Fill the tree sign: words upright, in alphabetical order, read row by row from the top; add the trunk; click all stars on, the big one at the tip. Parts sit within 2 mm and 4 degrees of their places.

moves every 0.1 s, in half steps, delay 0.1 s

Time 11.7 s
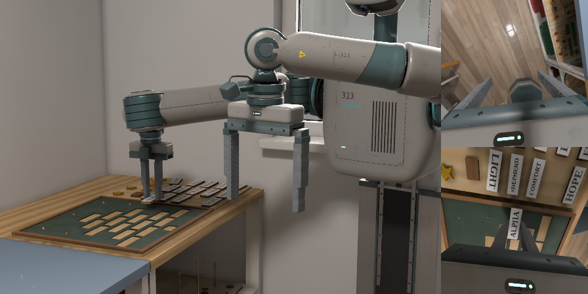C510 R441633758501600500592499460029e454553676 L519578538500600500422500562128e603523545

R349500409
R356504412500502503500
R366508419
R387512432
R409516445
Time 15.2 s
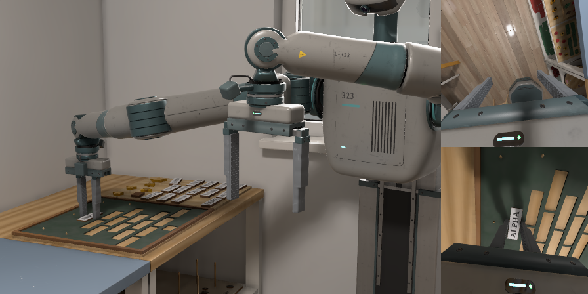C510 R403640736500600500591500459033e456557671 L519578538500600500422500562128e603523545

R518464520499510502500
R534466542500522500500
R556472569500538500500
R575478595500552500500
R591484614500564500500
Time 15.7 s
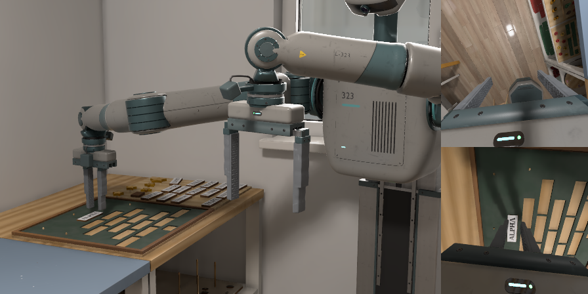C510 R408634742500600500585500448033e455554672 L519578538500600500422500562128e603523545

R602488629500572500500e476490561
R607492635500576500500
R611496638501578498500
R611498640501578498500
R611498640501578498500
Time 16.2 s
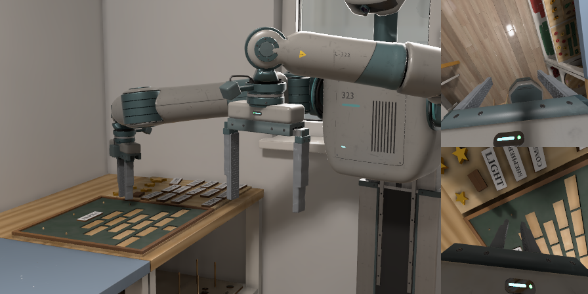C510 R428633767499600500551500414033e451552685 L519578539500600500422500562128e603523545

R611496640501576498500
R612498639500576500500
R612498639500576500500
R607502635500576500500
R600504625501570498500
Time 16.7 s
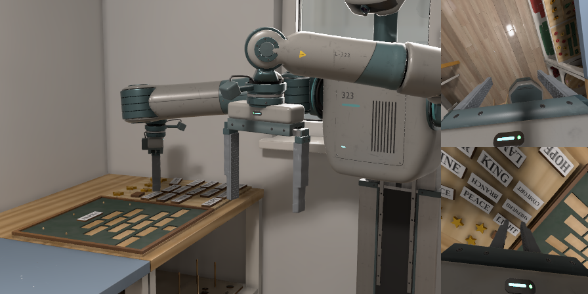C510 R449633794500600500501500400033e446553709 L519578538500600500422500562128e603523545

R588508611501562498500
R572510588501550498500
R556510567500538500500
R536508546502524501500
R524504529502514501500
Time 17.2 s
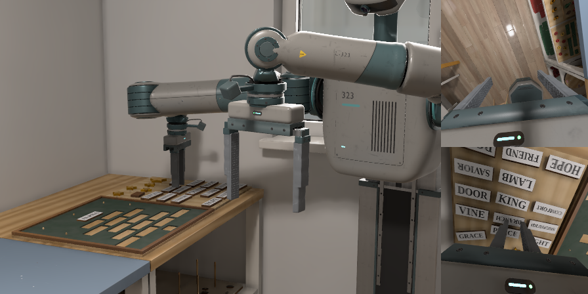C510 R465635814500600499463499407033e448553733 L519578538500600500422500562128e603523545

R512502514
hold
hold
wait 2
R502498501500500500540
R502498501500500500540
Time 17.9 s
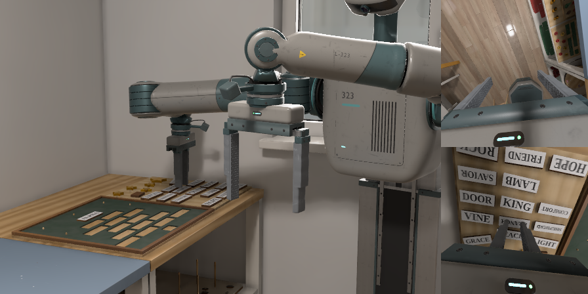C510 R466636816500600500460500408033e448553735 L519578538500600500422500562128e603523545

R503498500500500500540
R503498500500500500530
hold
hold
hold
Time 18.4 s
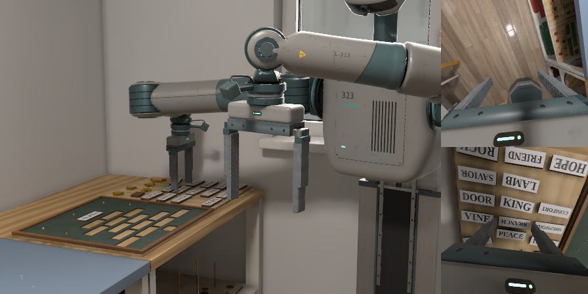C510 R466636816500600500460500408096e448553735 L519578538500600500422500562128e603523545

hold
R503500502
R503506502500502500500
R505512503
R504516501
R504516501
R503514500
hold
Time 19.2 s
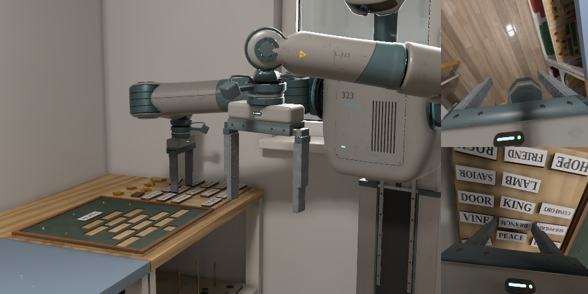C510 R466638816500600500460500409096e448553736 L519578538500600500422500562128e603523545

R502504501
hold
hold
hold
R503498500500500500489
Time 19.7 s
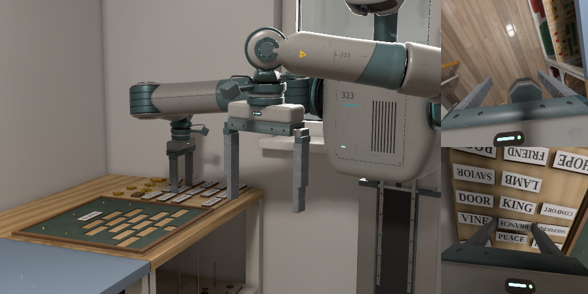C510 R466640816500600500460500409096e448554736 L519578538500600500422500562128e603523545

hold
hold
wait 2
R503490500500500500490
R503480500
R494472488
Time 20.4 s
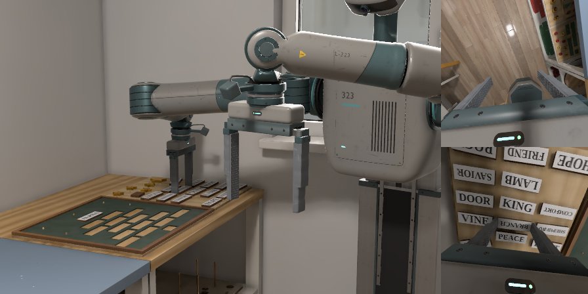C510 R466639816500600500460500409091e448554736 L519578538500600500422500562128e603523545

R485468472
R467470442
R453474415
R435480388
R425484371
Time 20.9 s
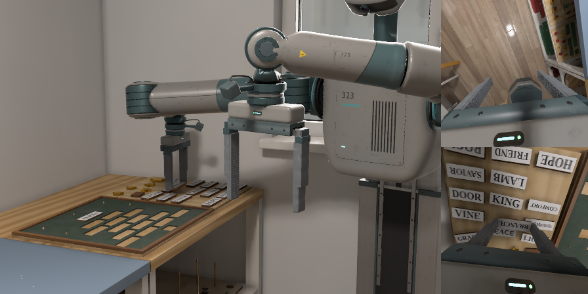C510 R459634805500600501460501409091e446552722 L519578538500600500422500562128e603523545

R419490359e503496350
R417494355
R416496352
R415498354
R415498354
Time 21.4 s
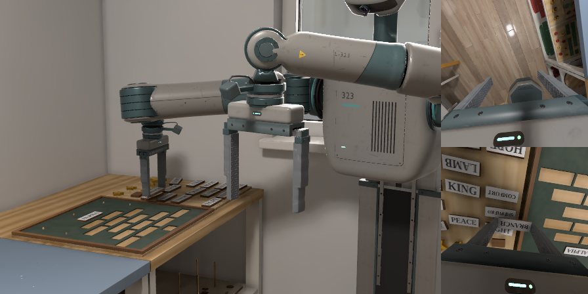C510 R444633780501600501459501409091e447551699 L519578538500600500422500562128e603523545

R415498354
R416496352
R416496352
R416498352
R415502354
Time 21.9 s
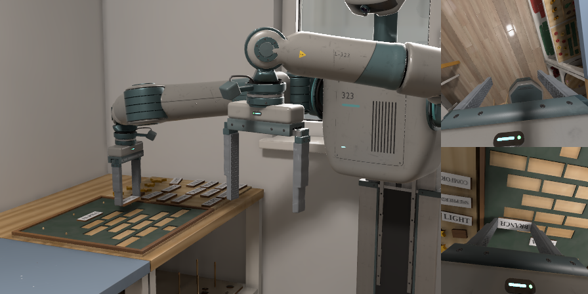C510 R425633748501600501459501409091e456549671 L519578538500600500422500562128e603523545

R421506363
R428510373
R441512394
R453514415
R467514442
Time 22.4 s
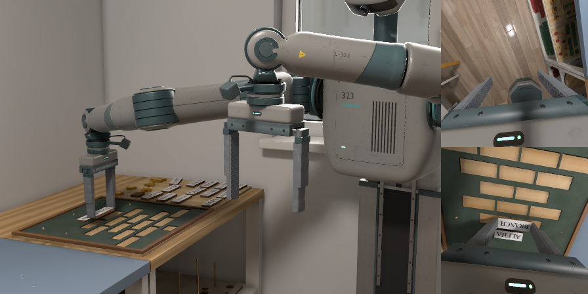C510 R412635726501600501459501409091e461550661 L519578538500600500422500562128e603523545

R481512462
hold
hold
hold
hold
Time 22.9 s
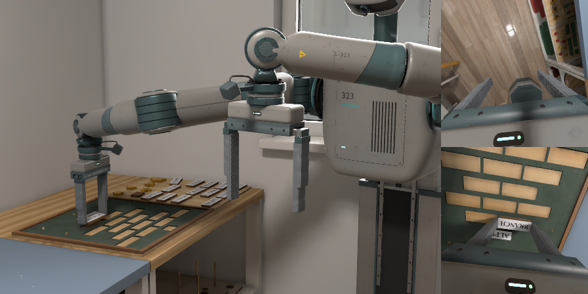C510 R408637720500600500460500409091e463551658 L519578538500600500422500562128e603523545

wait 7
R502502501
R504506501
R504510501
R503512500
R503512500
R503510500
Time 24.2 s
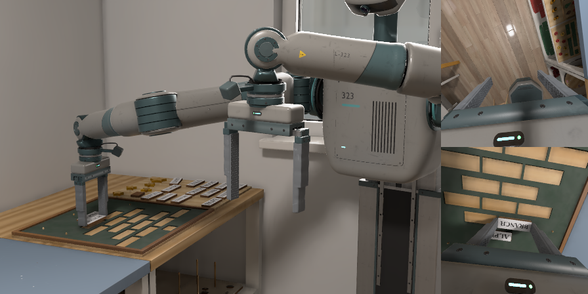C510 R408639720500600500460500409091e463552658 L519578538500600500422500562128e603523545

hold
R502502501
hold
R502500501502500501500
Re502500497
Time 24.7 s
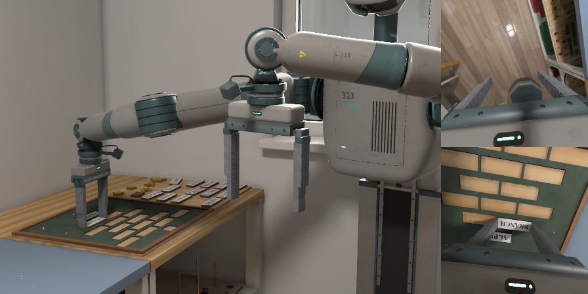C510 R408640720500600500460500409091e463553658 L519578538500600500422500562128e603523545

hold
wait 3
R502498501500500500500
hold
hold
hold
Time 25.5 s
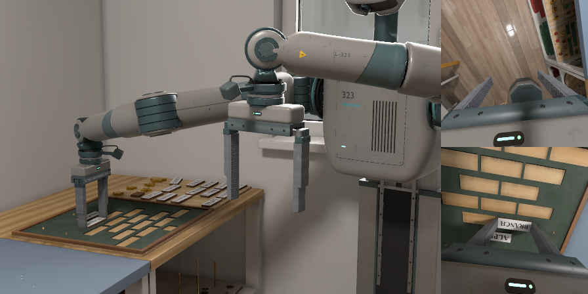C510 R408640720500600500460500409091e463553658 L519578538500600500422500562128e603523545

R502498501500500500513
hold
hold
R503498500
R503492500
R503482500
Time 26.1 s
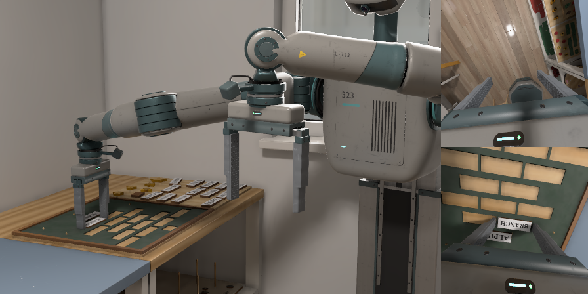C510 R408640720500600500460500409104e463553658 L519578538500600500422500562128e603523545

R508470506502498501500
R519464518502488501500
R538466539500474500500
R560470565500458500500
R581476590500442500500
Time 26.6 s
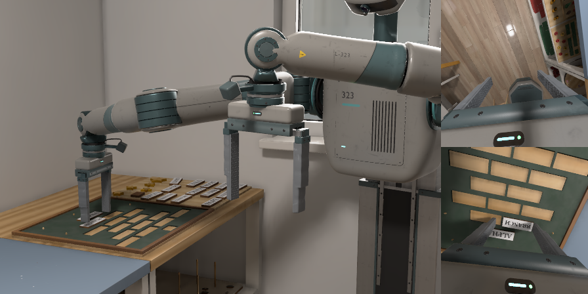C510 R411635723500600501467500406104e463550657 L519578538500600500422500562128e603523545

R599484610500428500500
R611488623500418500500e470500552
R616494630500414500500
R621496633501412498500
R621498633501412498500
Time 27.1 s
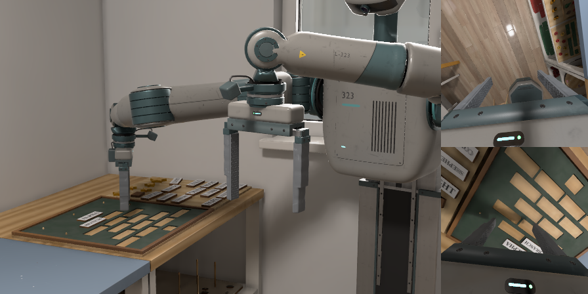C510 R430633745499600500516500401104e459549665 L519578538500600500422500562128e603523545

R621498633501412498500
R621500633501412498500
R618502628501414498500
R609504619501418498500
R595506604501428498500
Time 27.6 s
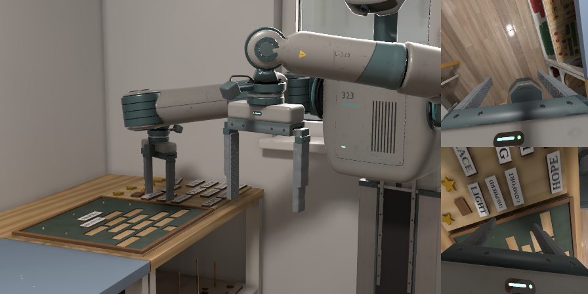C510 R453633770499600500568501427104e451554685 L519578538500600500422500562128e603523545

R577508585500442500500
R561510563500456500500
R541510542500472500500
R526506526501482498500
hold
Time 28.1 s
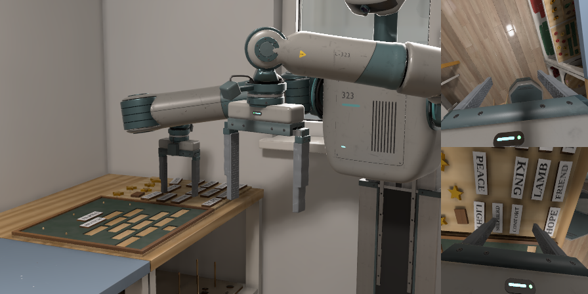C510 R467635785499600500589501455104e447559704 L519578538500600500422500562128e603523545

R508500506
hold
hold
hold
R502498501500500500460
R502498501500500500460
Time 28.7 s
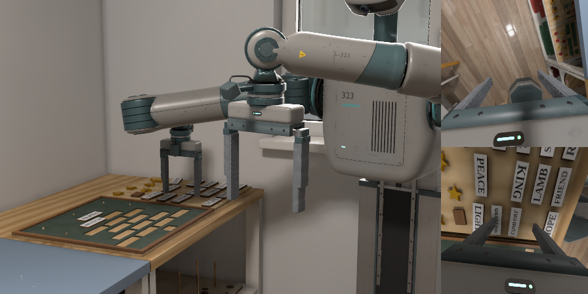C510 R468636786500600500590500457104e447559705 L519578538500600500422500562128e603523545

R502498501500500500460
R503498500499500502477
hold
hold
hold
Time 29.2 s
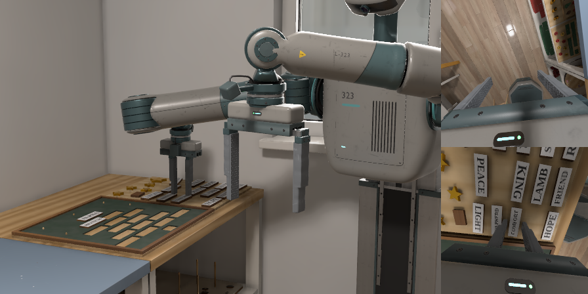C510 R467636786500600500590500457041e447559705 L519578538500600500422500562128e603523545

R502502501
R503510502e502514497
R503516502
R504518501
R503516500
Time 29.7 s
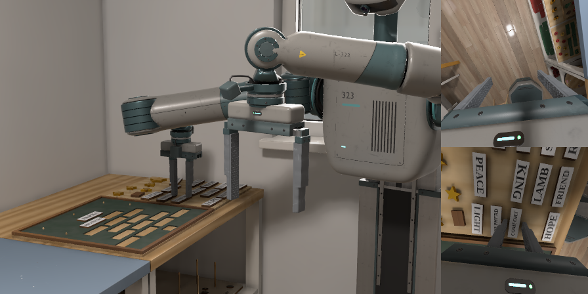C510 R468638786500600500590500456041e448561705 L519578538500600500422500562128e603523545

R503512500
hold
hold
hold
R502498501500500500484
hold
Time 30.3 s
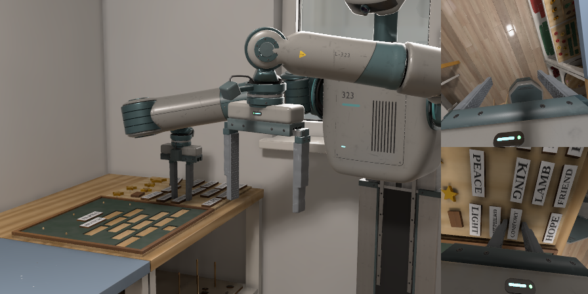C510 R468640786500600500590500457041e448562705 L519578538500600500422500562128e603523545

hold
R503498500500500500493
hold
R503490500
R503480500
R493472493
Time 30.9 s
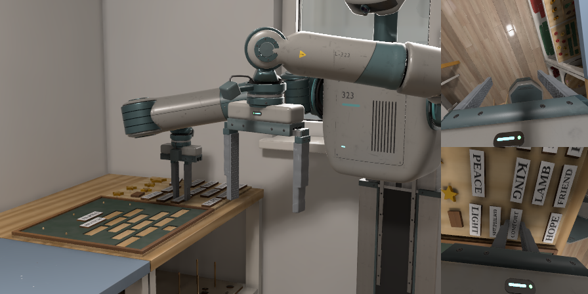C510 R468639786500600500590500456029e448562705 L519578538500600500422500562128e603523545

R480468481
R456470459
R435472439
R414478421500498500500
R400484409
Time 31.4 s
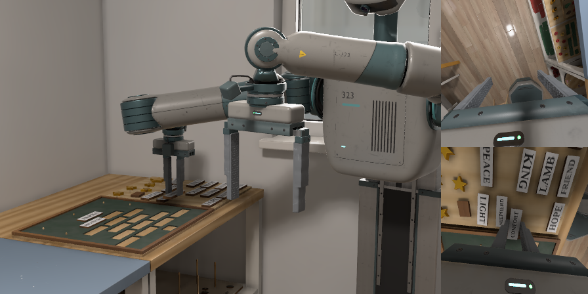C510 R460634780500600500590500456029e448559699 L519578538500600500422500562128e603523545

R392490401
R388494398499496502500
R388496396
R387500397
R393504402
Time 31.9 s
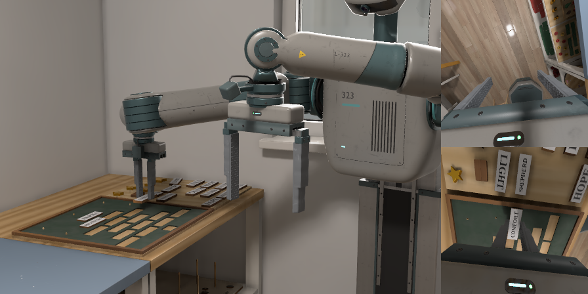C510 R439633761500600500591499458029e452555680 L519578538500600500422500562128e603523545

R402508410500498503500
R419512425
R437514440
R456514459499498502500
R474512474
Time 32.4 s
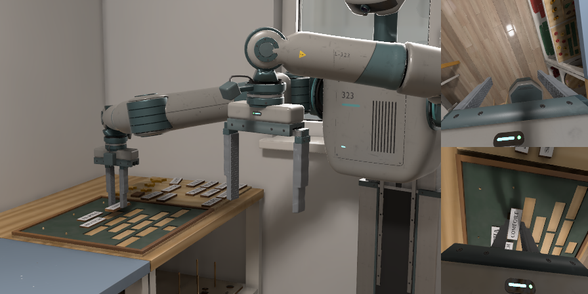C510 R421635745500600500591500459029e457555670 L519578538500600500422500562128e603523545

R486506485
R495502494500500500500
hold
R503498500
hold
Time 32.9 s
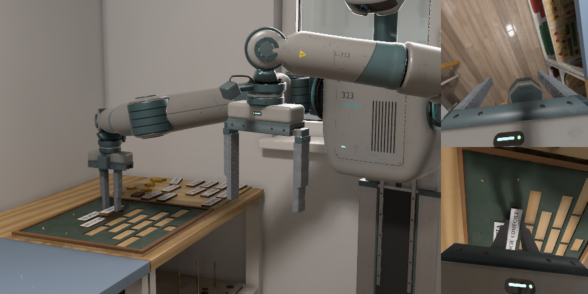C510 R418637743500600500591500459029e457556669 L519578538500600500422500562128e603523545

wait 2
R504504501
R504510501
R504514501
R502514501
R502512501
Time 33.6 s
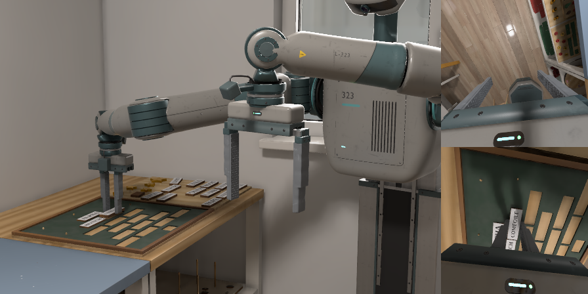C510 R419639743500600500591500460029e457557669 L519578538500600500422500562128e603523545

R502510501
hold
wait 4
R502498501
hold
hold
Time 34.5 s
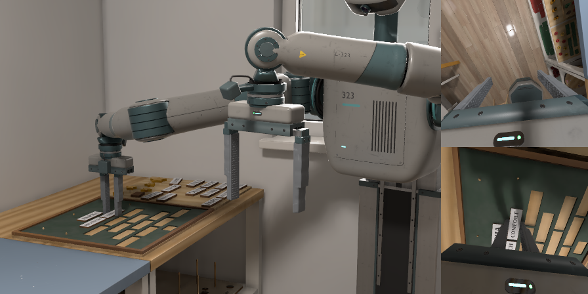C510 R418640743500600500591500459029e457558669 L519578538500600500422500562128e603523545

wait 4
R503498500
R503498500500500500510
R503498500500500500504
R503494500
R503484500
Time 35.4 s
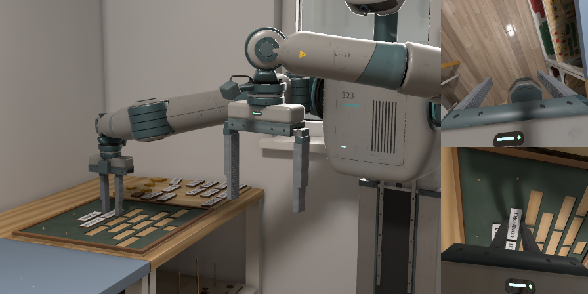C510 R419640743500600500591500459033e457558669 L519578538500600500422500562128e603523545

R505474503
R516466516
R531466536
R552470564
R570476591
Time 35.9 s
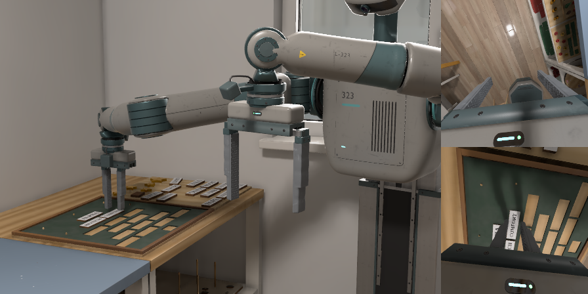C510 R421635745500600500591500460033e457556669 L519578538500600500422500562128e603523545

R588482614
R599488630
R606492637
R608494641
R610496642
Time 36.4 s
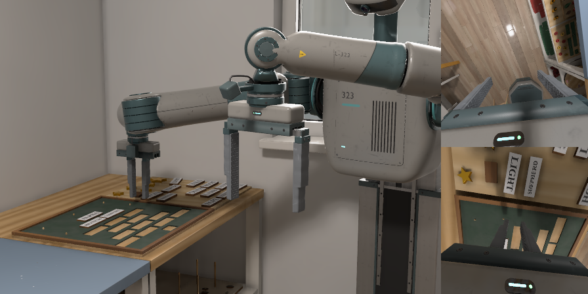C510 R438633768500600500591500460033e451556683 L519578539500600500422500562128e603523545

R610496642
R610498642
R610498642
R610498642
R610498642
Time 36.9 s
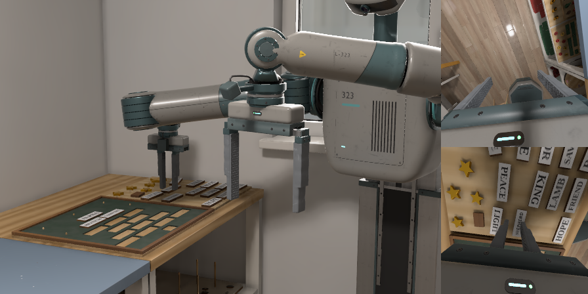C510 R459633796500600500591500460033e447557710 L519578538500600500422500562128e603523545

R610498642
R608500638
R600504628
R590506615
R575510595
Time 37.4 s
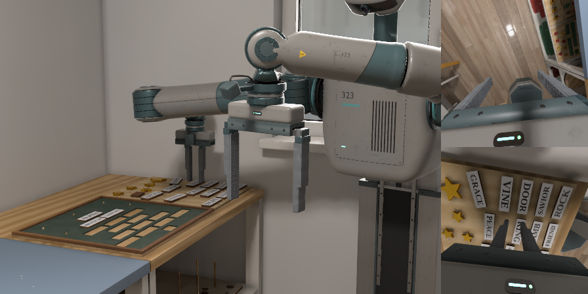C510 R481634825500600499591500460033e451556747 L519578539500600500422500562128e603523545

R558510573
R541510549
R527506531
hold
R507500507
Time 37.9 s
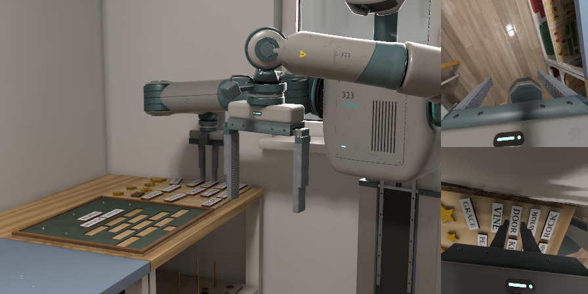C510 R489636835500600500591500460033e456555758 L519578538500600500422500562128e603523545

hold
hold
hold
R503504502502500501508
R502512504
R503518502
